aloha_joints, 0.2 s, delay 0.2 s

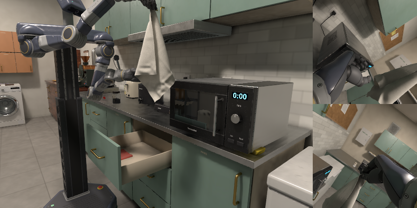R joints -33 102 -16 27 -12 -62 30, 699 171 1505, 55 17 -82, 81 13 57, 0, tips 13 43 125, 22 50 126, 4 51 127, -13 47 121, -27 49 109. L joints -88 16 81 111 -81 -37 149, 548 229 1242, 99 -9 9, -9 -100 0, 36, tips 15 -21 125, 21 -72 125, 4 -72 126, -13 -73 121, -28 -75 109. Torso joints 743. Camera 1411 -347 1271, -78 59 -19, 60 80 0
[-1.542, 0.279, 1.419, 1.946, -1.421, -0.638, 2.603, 0.38, 0.015, -0.021, 0.125, 0.021, -0.072, 0.125, 0.004, -0.072, 0.126, -0.013, -0.073, 0.121, -0.028, -0.075, 0.109, -0.580, 1.786, -0.282, 0.474, -0.203, -1.087, 0.519, 0.00, 0.013, 0.043, 0.125, 0.022, 0.050, 0.126, 0.004, 0.051, 0.127, -0.013, 0.047, 0.121, -0.027, 0.049, 0.109, 0.743]

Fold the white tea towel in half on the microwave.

[-1.542, 0.279, 1.419, 1.946, -1.421, -0.638, 2.603, 0.38, 0.015, -0.021, 0.125, 0.021, -0.072, 0.125, 0.004, -0.072, 0.126, -0.013, -0.073, 0.121, -0.028, -0.075, 0.109, -0.581, 1.786, -0.282, 0.474, -0.203, -1.087, 0.520, 0.00, 0.018, 0.065, 0.115, 0.020, 0.039, 0.121, 0.005, 0.042, 0.123, -0.012, 0.048, 0.122, -0.027, 0.049, 0.109, 0.743]
